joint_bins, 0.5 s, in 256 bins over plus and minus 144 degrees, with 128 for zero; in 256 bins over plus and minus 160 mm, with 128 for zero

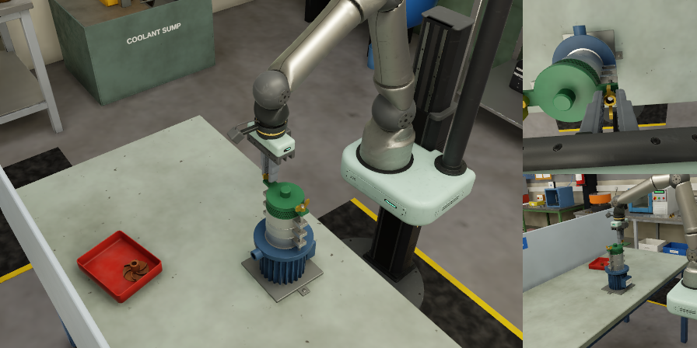R joints 14 11 17 103 -4 66 8, 492 8 284, 0 0 -100, -6 -100 0, 14. Torso joints 461. Base. Camera 1121 710 1117, -49 -57 -66, -76 65 1

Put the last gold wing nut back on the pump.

128 128 128 128 128 128 128 116 128 128 128 128
